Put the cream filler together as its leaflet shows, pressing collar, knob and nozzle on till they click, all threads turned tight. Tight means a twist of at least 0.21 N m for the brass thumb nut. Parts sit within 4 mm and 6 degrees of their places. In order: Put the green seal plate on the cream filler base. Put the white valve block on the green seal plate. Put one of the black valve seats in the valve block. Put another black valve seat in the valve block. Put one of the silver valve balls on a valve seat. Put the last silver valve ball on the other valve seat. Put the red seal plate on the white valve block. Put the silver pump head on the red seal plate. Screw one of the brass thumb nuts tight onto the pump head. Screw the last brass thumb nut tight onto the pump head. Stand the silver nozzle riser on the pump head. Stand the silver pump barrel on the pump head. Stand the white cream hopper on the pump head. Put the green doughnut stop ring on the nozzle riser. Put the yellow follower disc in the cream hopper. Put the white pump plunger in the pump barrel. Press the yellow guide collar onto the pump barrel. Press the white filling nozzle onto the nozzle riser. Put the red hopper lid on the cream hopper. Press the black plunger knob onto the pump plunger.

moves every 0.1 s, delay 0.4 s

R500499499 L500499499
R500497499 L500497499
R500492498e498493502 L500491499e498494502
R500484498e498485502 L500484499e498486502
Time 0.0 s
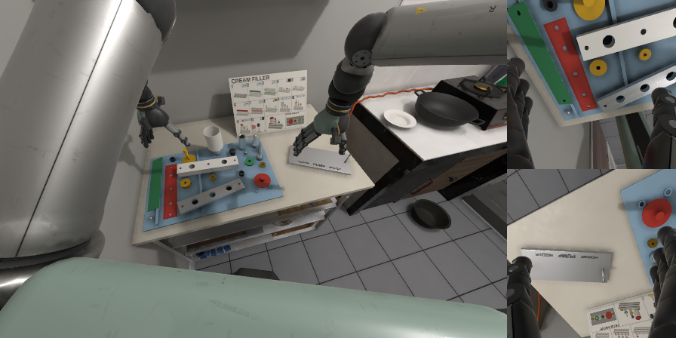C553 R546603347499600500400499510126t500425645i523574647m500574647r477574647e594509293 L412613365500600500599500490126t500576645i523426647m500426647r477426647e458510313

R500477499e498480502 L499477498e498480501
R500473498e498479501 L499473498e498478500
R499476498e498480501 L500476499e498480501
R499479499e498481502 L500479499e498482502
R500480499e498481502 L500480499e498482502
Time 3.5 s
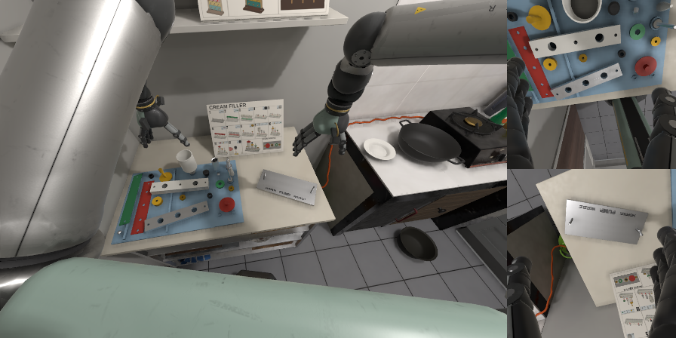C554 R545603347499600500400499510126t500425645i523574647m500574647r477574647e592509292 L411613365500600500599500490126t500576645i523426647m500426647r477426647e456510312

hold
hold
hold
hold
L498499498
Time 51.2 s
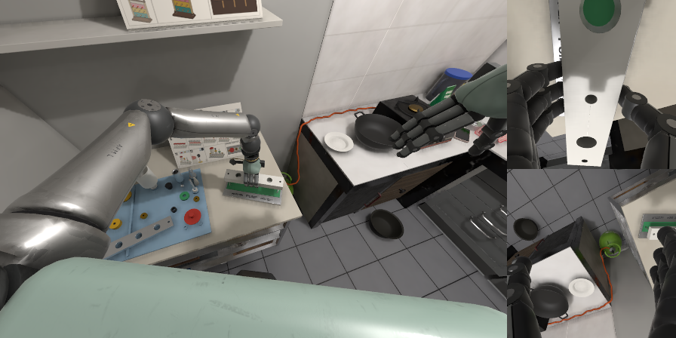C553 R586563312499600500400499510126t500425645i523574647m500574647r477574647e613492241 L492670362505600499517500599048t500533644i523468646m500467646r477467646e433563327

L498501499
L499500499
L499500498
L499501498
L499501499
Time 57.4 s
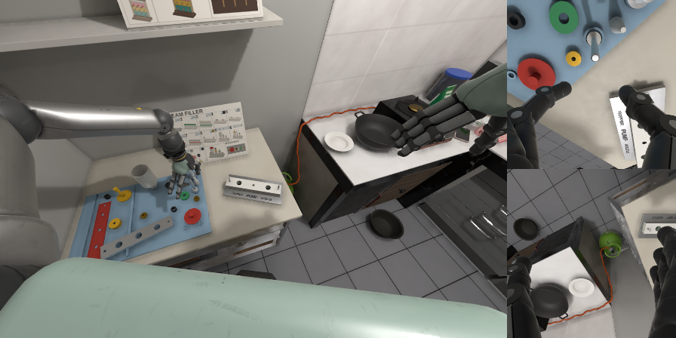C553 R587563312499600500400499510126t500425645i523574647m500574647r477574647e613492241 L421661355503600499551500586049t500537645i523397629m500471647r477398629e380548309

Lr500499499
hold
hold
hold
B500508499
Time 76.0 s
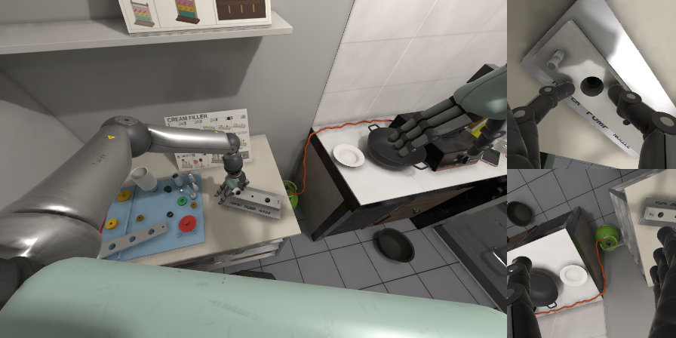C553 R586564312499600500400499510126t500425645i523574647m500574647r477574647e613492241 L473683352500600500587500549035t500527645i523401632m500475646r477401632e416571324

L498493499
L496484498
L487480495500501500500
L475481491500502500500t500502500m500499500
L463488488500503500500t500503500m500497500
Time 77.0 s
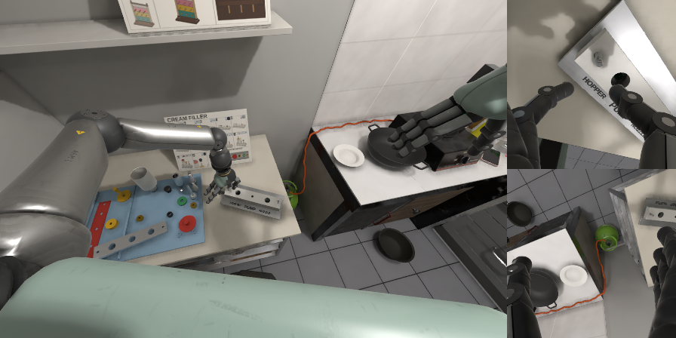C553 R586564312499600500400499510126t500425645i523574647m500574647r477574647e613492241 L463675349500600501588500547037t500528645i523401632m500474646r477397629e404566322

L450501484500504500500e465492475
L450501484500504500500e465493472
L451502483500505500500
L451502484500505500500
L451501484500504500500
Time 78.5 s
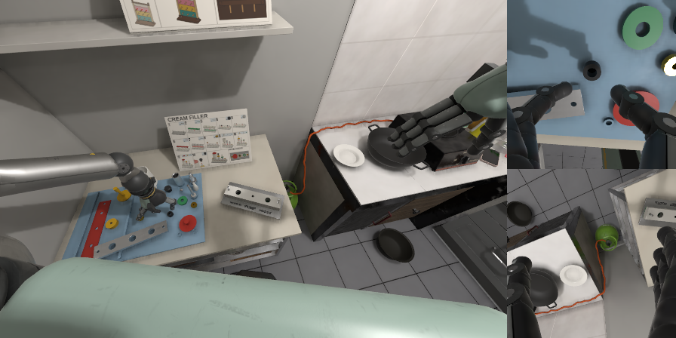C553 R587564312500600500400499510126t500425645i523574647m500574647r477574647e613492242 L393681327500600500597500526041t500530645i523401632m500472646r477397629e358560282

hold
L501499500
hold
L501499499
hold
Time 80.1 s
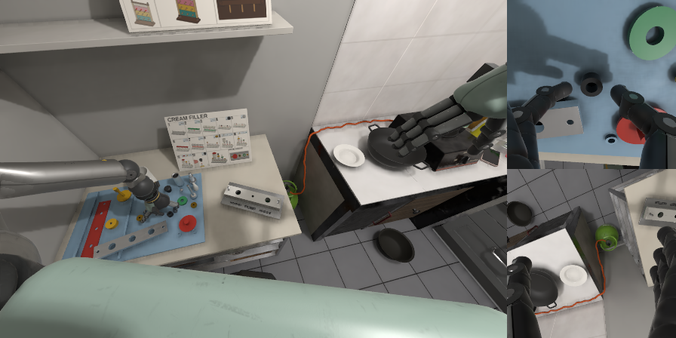C553 R587564312500600500400499510126t500425645i523574647m500574647r477574647e613492242 L393690327500600500597500525041t500530645i523401632m500472646r477397629e361564286

Lt500495500m500505500
Lt500492500m500508500
Lt500489500m500510500
Lt500498500i500497497m500503500r500501501
Lt500495499i500499499m500508498r500504504
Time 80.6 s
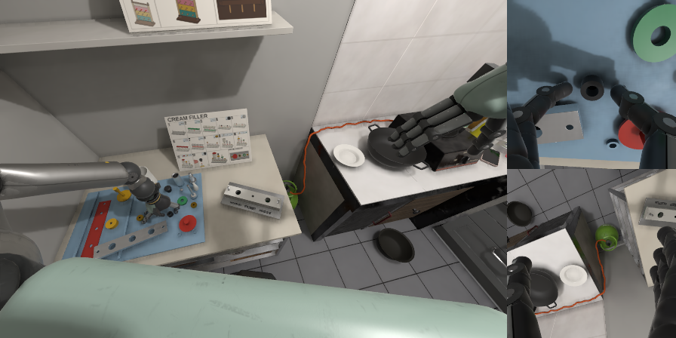C553 R587564312499600500400499510126t500425645i523574647m500574647r477574647e613492242 L393692327500600500597500525039t500529645i523401632m500473646r477397629e361565287

Lt500498499i500497497m500503499r500501500
Lt500495499i500498498m500507498r500502502
Lt500493498i500502501m500509497r500505504
Li500504503r500506505
Li500505503r500507505
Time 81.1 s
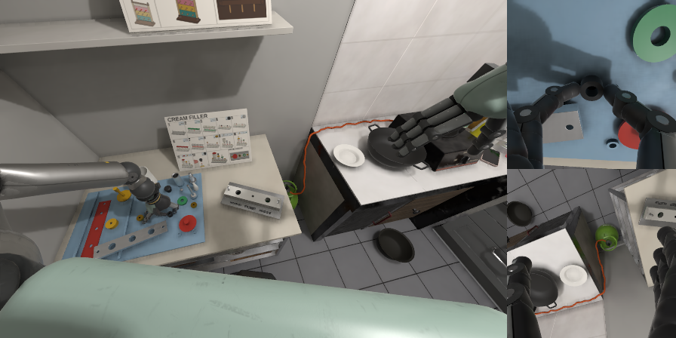C553 R587564312500600500400499510126t500425645i523574647m500574647r477574647e613492242 L393692327500600500597500525023t500522645i523402633m500482646r477399630e361565287

Li500503502r500506505
Lr500506504
Li500499499r500506504
hold
hold
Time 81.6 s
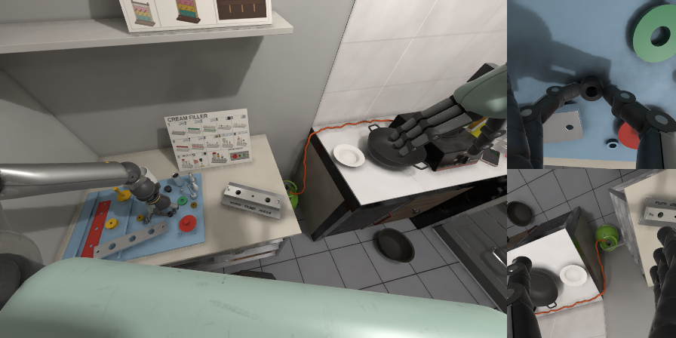C553 R587564312500600500400499510126t500425645i523574647m500574647r477574647e613492242 L393692327500600500597500525021t500521645i523411640m500482646r477407637e361565287

L504491500
L509484501
L521485502
L535489503500499501500
L546492505
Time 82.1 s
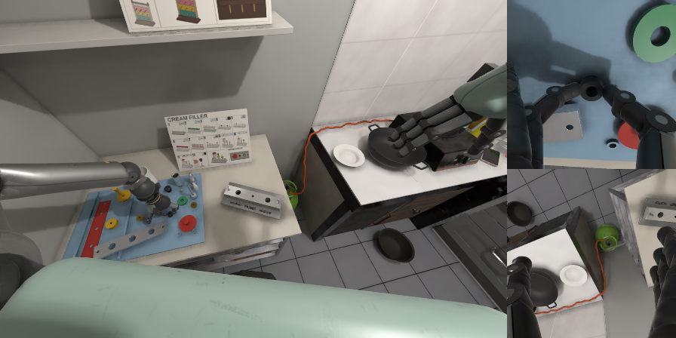C553 R587564312500600500400499510126t500425645i523574647m500574647r477574647e613492242 L393691327500600500597500525021t500521645i523416643m500482646r477413641e361565286

L552493506500498500500
L555494506500498500500
L554494506500498500500
L554494505
L554494505500499500500
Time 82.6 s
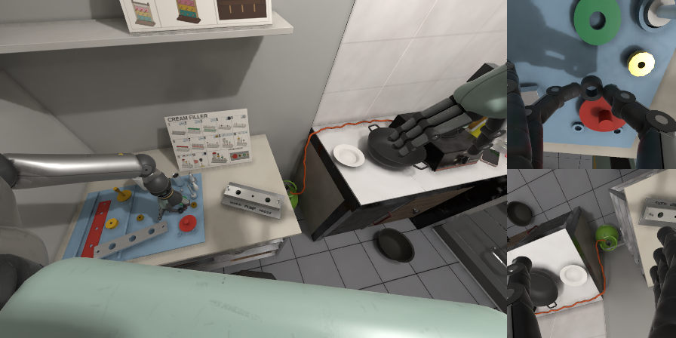C553 R587564312500600500400500510126t500425645i523574647m500574647r477574647e613492242 L410685330500600500596500526021t500521645i523416643m500482646r477414642e365564292

L554494506500498500500
L553494506500498500500
L555494506500498500500
L554494506e548503523
L553494506500499500500
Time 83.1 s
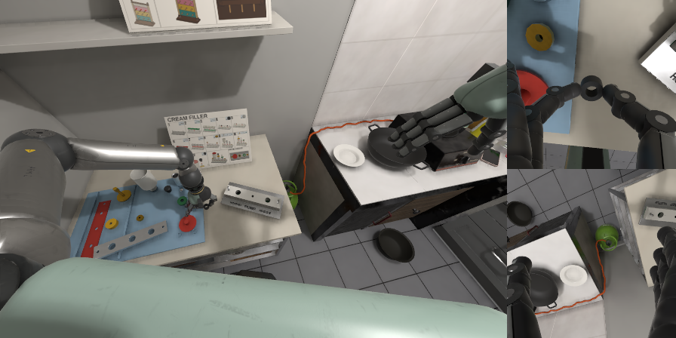C553 R586564312500600500400500510126t500425645i523574647m500574647r477574647e613492242 L437683333500600500596500529021t500521645i523416643m500482646r477414642e382568308

L553494506501498500500
L553494506501498500500
L554493506500498500500
L553494506500498500500
L552494506
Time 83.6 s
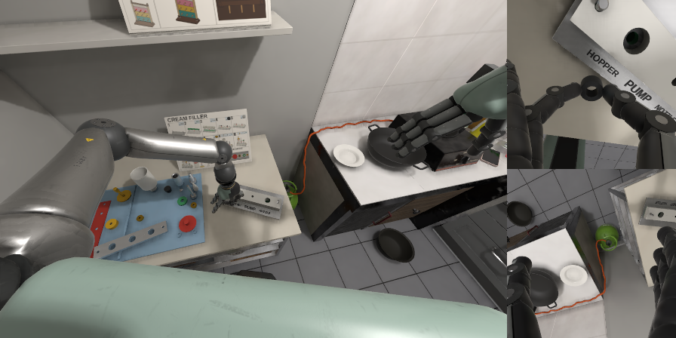C553 R586564312499600500400499510126t500425645i523574647m500574647r477574647e613492241 L470680337500600500594501533021t500521645i523416643m500482646r477414642e405571321

L546495504501499500500
L539497504
L524504502500499500500
L511510501
L503508500
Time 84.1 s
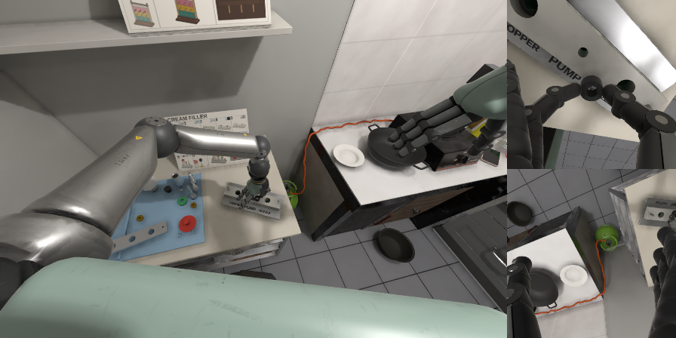C553 R586564312499600500400499510126t500425645i523574647m500574647r477574647e613492241 L499677341499600500593501536021t500521645i523416643m500482646r477414642e433573326

L500502500501500499500
L499499499
hold
hold
hold
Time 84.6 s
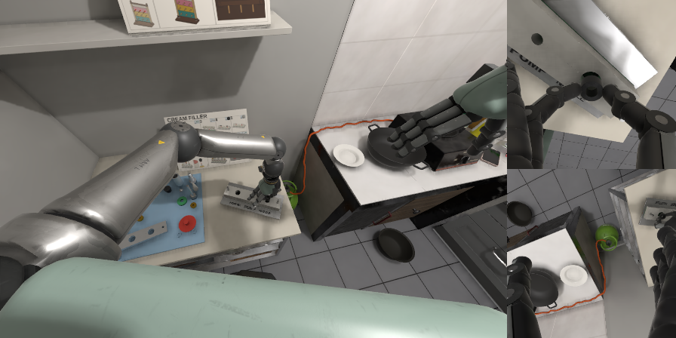C553 R586564312499600500400499510126t500425645i523574647m500574647r477574647e612492242 L509679343499600500593501537021t500521645i523416643m500482646r477414642e446575324

L498499499
L497499499
hold
hold
hold
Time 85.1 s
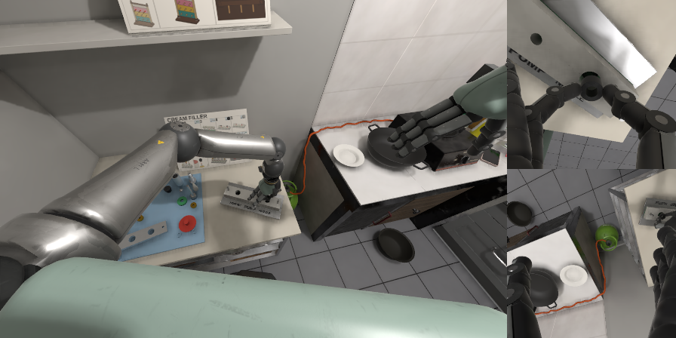C553 R586564312499600500400499510126t500425645i523574647m500574647r477574647e613492242 L509679342499600500593501537021t500521645i523416643m500482646r477414642e446575324

hold
L499502498
L499504498
L499504498
L499504499
L499505499
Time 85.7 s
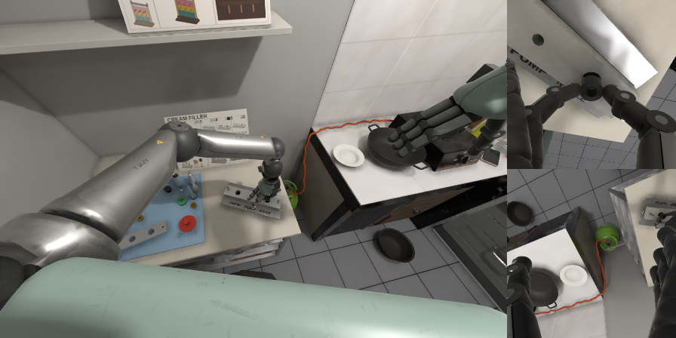C553 R586564312499600500400499510126t500425645i523574647m500574647r477574647e613492241 L509679342499600500593501537021t500521645i523416643m500482646r477414642e445575324

L499504498
L499502499
hold
hold
hold
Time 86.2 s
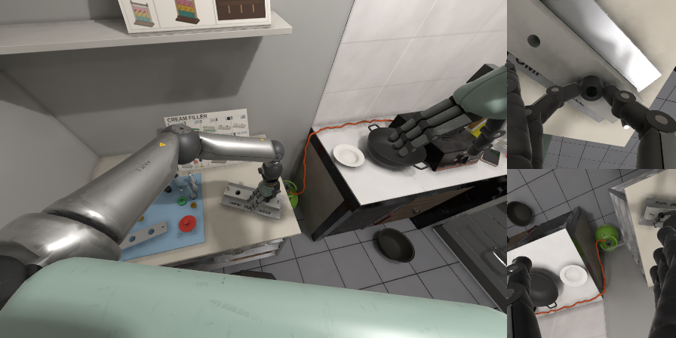C553 R586564312499600500400499510126t500425645i523574647m500574647r477574647e613492241 L509682342499600500593501537021t500521645i523416643m500482646r477414642e446577324

Lt500497499i500498499m500504499
Lt500499500i500499500m500501500
Lt500501500m500499500
hold
Lt500502500i500501500m500499500
Li500499500m500499500r500499499
Lt500505500i500496498m500495500r500497498
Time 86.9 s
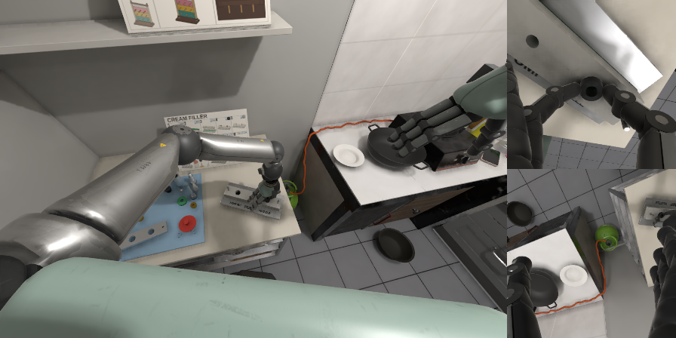C553 R586564312499600500400499510126t500425645i523574647m500574647r477574647e613492241 L509683342499600500593501537022t500521645i523415643m500481646r477414642e446577324

Lt500504500i500492495r500493496
Li500490493r500490493
Lt500502500i500494496m500498500r500490493
Li500490492r500492493
Lr500494495
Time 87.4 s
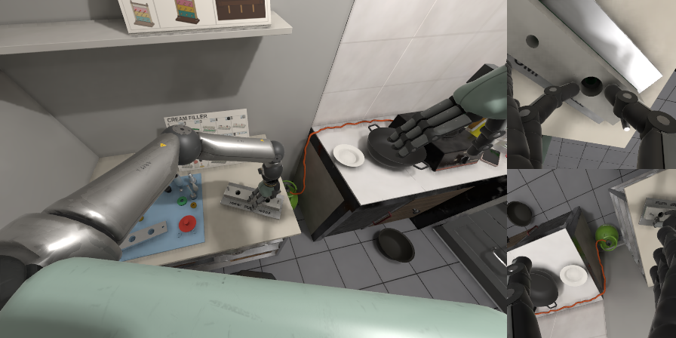C553 R586564312499600500400499510126t500425645i523574647m500574647r477574647e613492241 L509683342499600500593501537027t500524645i523414642m500479646r477413641e446577324

Li500494495
Li500495496
L498494499r500497497
L495486499
L486483501500499500500t500498500m500502500
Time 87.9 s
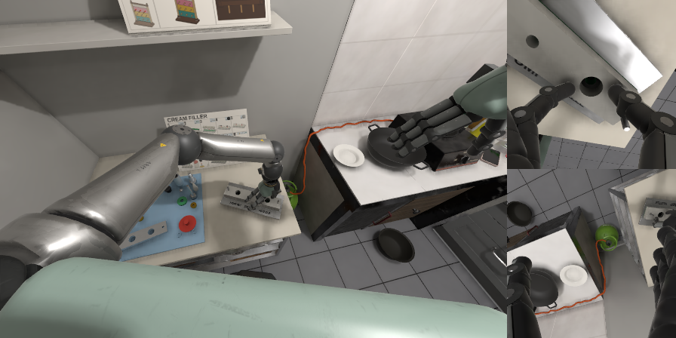C553 R586564312499600500400499510126t500425645i523574647m500574647r477574647e613492241 L509683342499600500593501537035t500527645i523404635m500475647r477402633e446577324

L473485503500498500500t500495499i500501501m500508498r500500499
L462487505501497500500t500498500i500500499m500502500r500497498
L453488506501497500500t500500501m500499500r500496496
L448489507500496501500t500501500i500498498r500496496
L448489508501496501500t500501500i500498498r500498498
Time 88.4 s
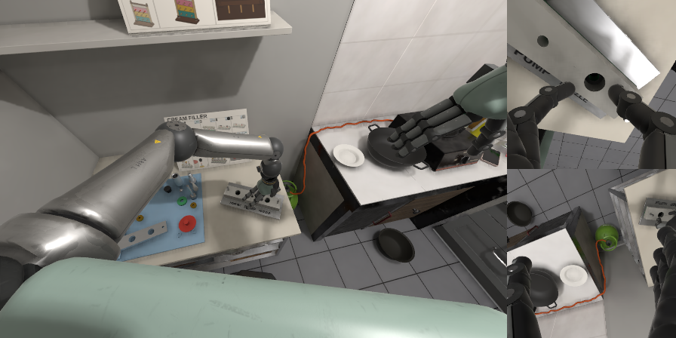C553 R586564312499600500400499510126t500425645i523574647m500574647r477574647e612492241 L506678342499600501593501538034t500527645i523398630m500475647r477400632e442575325

L447488507501497500500
L448489506500497500500e456485492
L448489507501496501500e460487490
L449489507501496501500i500497498e463490488
L448488508501496501500
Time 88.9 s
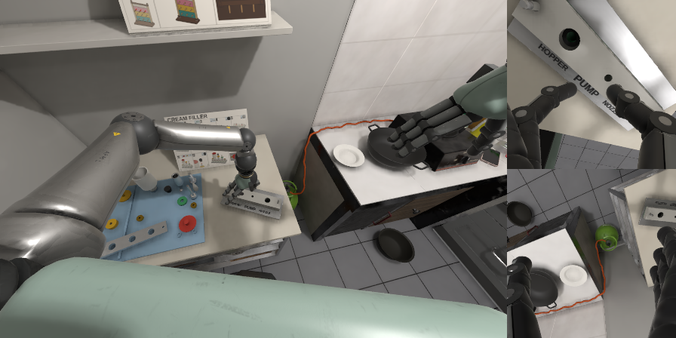C553 R586564312499600500400499510126t500425645i523574647m500574647r477574647e613492241 L485673346498600502590501543031t500525645i523401632m500477646r477398629e419569325

L449489507501497500500i500496496
L448489507501497500500
L449489507501496501500
L449489507500496501500
L449488507500497501500
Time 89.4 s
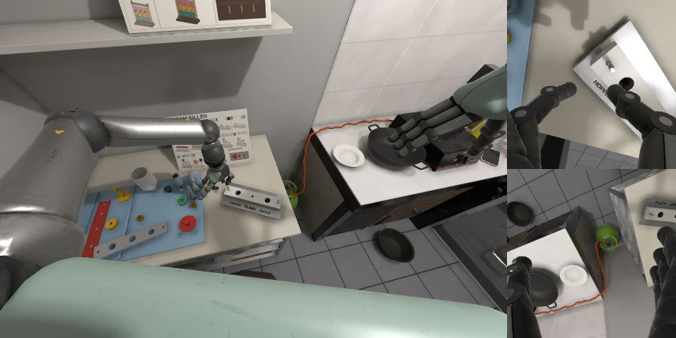C553 R586564312499600500400499510126t500425645i523574647m500574647r477574647e613492241 L454666351497600504587500550032t500526645i523400632m500476646r477397629e396563319

L449489507501497501500
L449490507501496501500
L451496507501496501500e484494485
L457508506501497500500
L466520505501498500500
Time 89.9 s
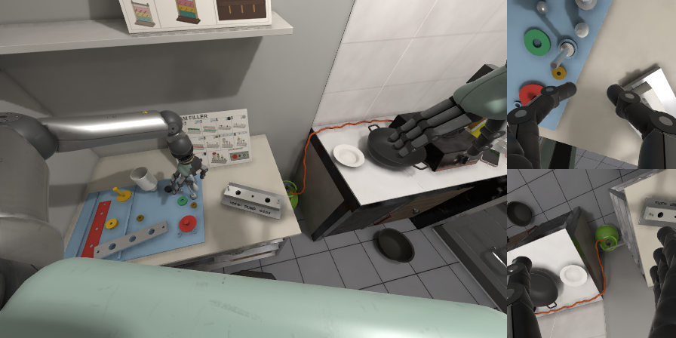C553 R586564312499600500400499510126t500425645i523574647m500574647r477574647e613492242 L425660355496600505583500555032t500526645i523398629m500476646r477397629e378558307

L479530503501499501500
L491535501501499501500
L498537499
L500532499
L500524499
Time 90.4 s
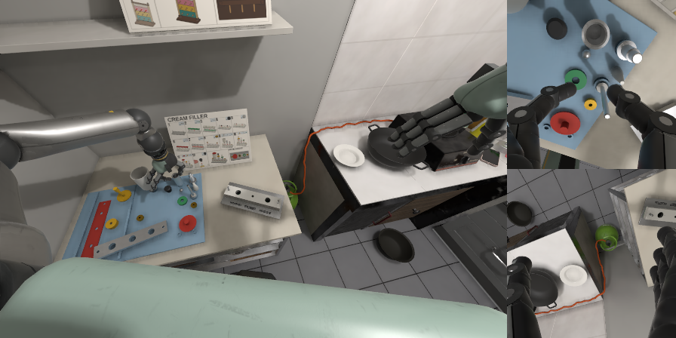C553 R587564312499600500400499510126t500425645i523574647m500574647r477574647e613492242 L401662359495600506580500560032t500526645i523397629m500476646r477397629e369557299

L501514499
L501505498
L500500498
hold
hold
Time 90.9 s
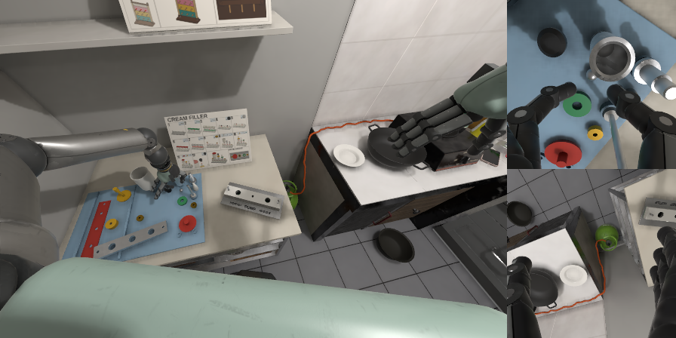C553 R586564312499600500400499510126t500425645i523574647m500574647r477574647e613492241 L398680360494600506579501561032t500526645i523397629m500476646r477397629e373565301

hold
hold
L501499499
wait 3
L500505500
L500511500
L501517499
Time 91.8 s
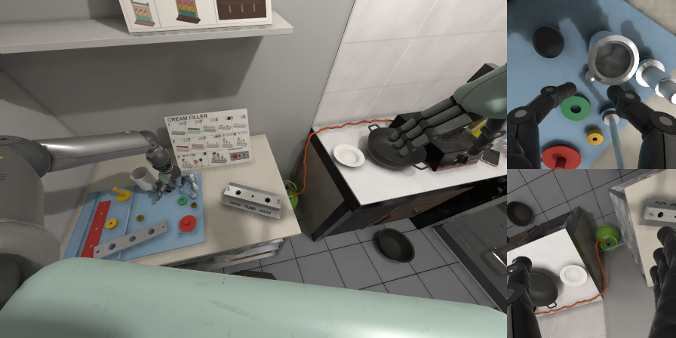C553 R587564312499600500400499510126t500425645i523574647m500574647r477574647e613492242 L398682360494600507579500561032t500526645i523397629m500476646r477397629e373566301

L501519499500501500500t500498500m500501500
L500516499t500495500m500504500
L500512499t500491500m500508500
L500506499t500489500m500510500
Lt500498500m500502500
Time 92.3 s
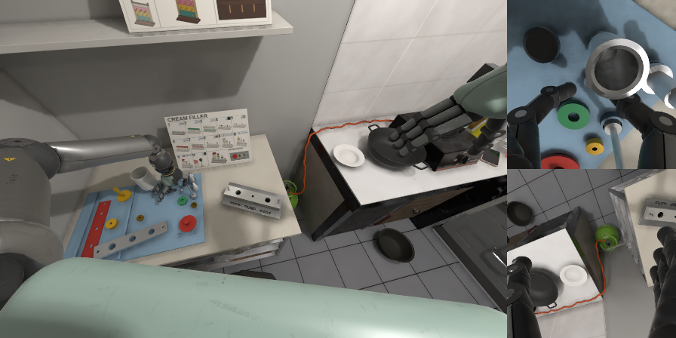C553 R587564312499600500400499510126t500425645i523574647m500574647r477574647e613492242 L398688360495600507580500560032t500526645i523397629m500476646r477397629e375569302

Lt500495498i500503503m500507498r500503503
Lt500493497i500505505m500511496r500506505
Lt500492497i500506505m500512496r500506505
Lt500492497i500506505r500506505
Li500506505r500506505
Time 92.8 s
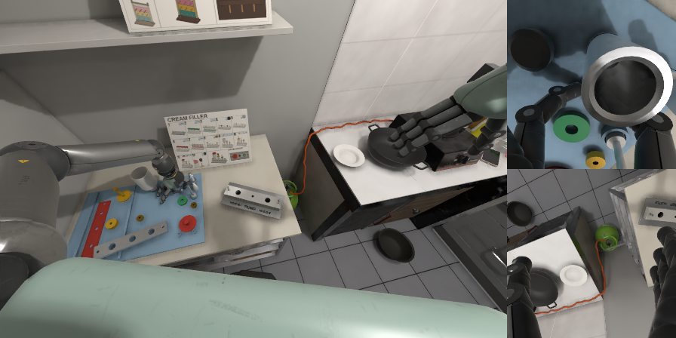C553 R586564312499600500400499510126t500425645i523574647m500574647r477574647e613492242 L398692360495600507580500560017t500518645i523397629m500484646r477397629e377572303

Li500507505r500507505
L500497499i500507505m500511496r500507505
L500489499
L500479499i500505503r500505503
L500468499
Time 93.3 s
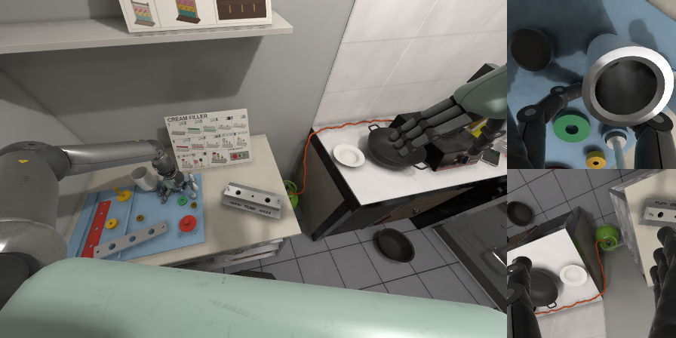C553 R587564312499600500400499510126t500425645i523574647m500574647r477574647e613492242 L398693360495600507580500560013t500516644i523405636m500486646r477406636e377572303

L501459499e491479496
L502455499500499500500i500503502r500503502e491476495
L505456498500498500500
L515459497500495500500
L527466495499491500500i500500499r500500499
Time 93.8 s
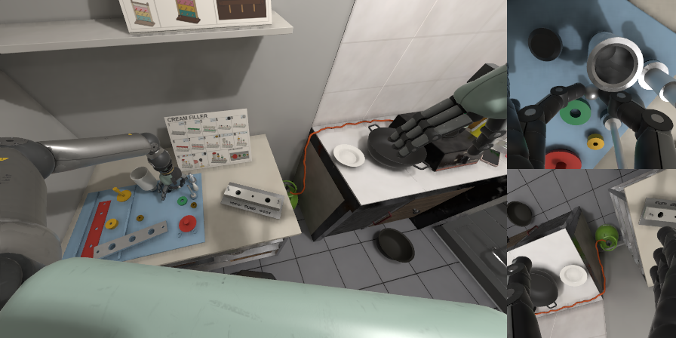C553 R587564312500600500400499510126t500425645i523574647m500574647r477574647e613492241 L398682360494600507580500560013t500516644i523414642m500486646r477414642e374568301

L540480493499487500500
L549495491500484500500i500500499r500501500
L554504491500482500500i500504502r500504502
L554508491500482500500i500506503r500506503e533508527
L554508490500482500500
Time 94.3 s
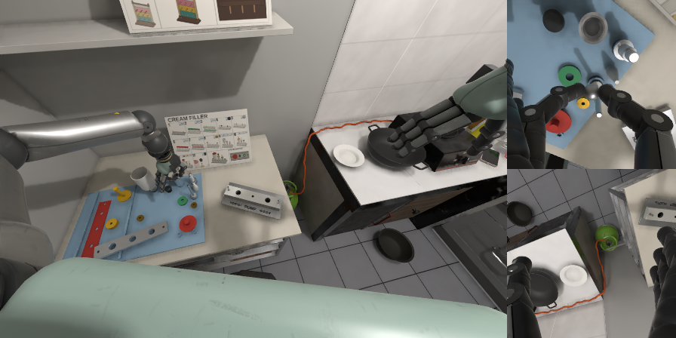C553 R587564312500600500400500510126t500425645i523574647m500574647r477574647e614492242 L407661359494600507573500568013t500516644i523417643m500486646r477417643e371558300

L554508490500482500500
L553508490499482500500e541504524
L554508490500481500500e545504523
L552508491500482500500e546503520
L552509490500482500500e547502517
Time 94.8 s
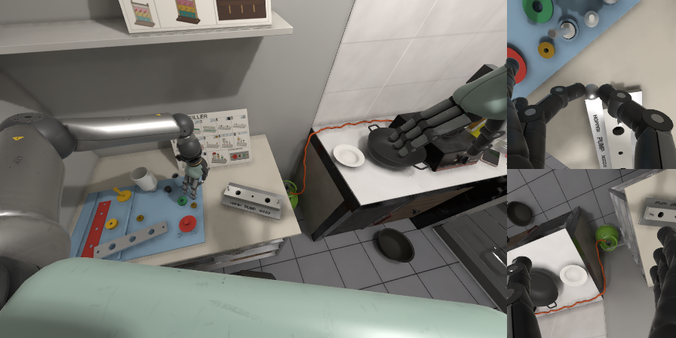C553 R586564312500600500400499510126t500425645i523574647m500574647r477574647e613492241 L436664354492600504547500588013t500516644i523421645m500486646r477422645e385561312

L552508491501482500500e549506514
L553508491500482500500e552504511
L551508491500482500500e551506507
L551507491501482500500
L552508490500482499500
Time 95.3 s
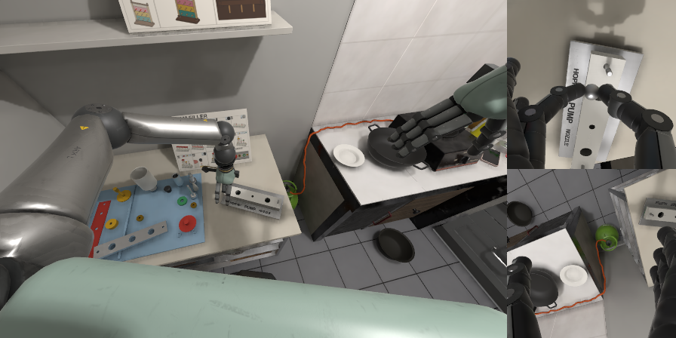C553 R586564312499600500400499510126t500425645i523574647m500574647r477574647e613492241 L465669349491600501514500599013t500516644i523422645m500486646r477422645e408563323

L552508490500482499500e550511496
L545508491500484500500e548504494
L538508493501487500500e543505493
L524511495501492500500
L511512497500496499500
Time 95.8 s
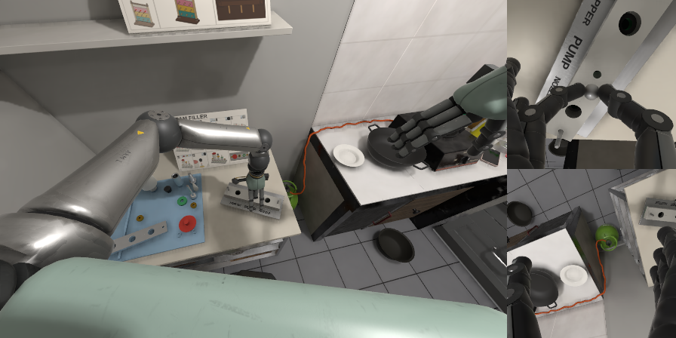C553 R586564312499600500400499510126t500425645i523574647m500574647r477574647e613492241 L492674345491600498482500598013t500516644i523422645m500486646r477422645e436569327

L502508499
hold
hold
L499499498501500500500
hold
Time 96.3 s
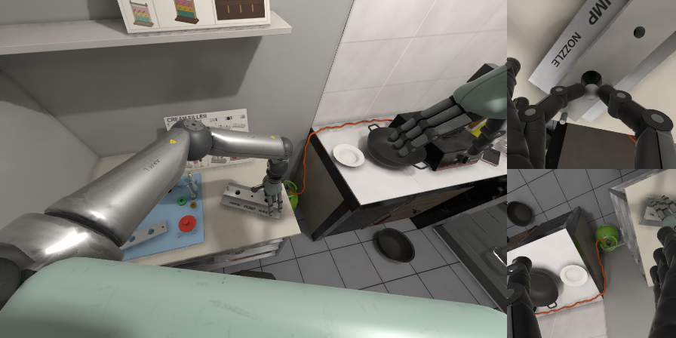C553 R586564312499600500400499510126t500425645i523574647m500574647r477574647e612492242 L509680342492600496462500593013t500516644i523422645m500486646r477422645e454573324

L499499499
hold
R498499499
L497499499
L497500499
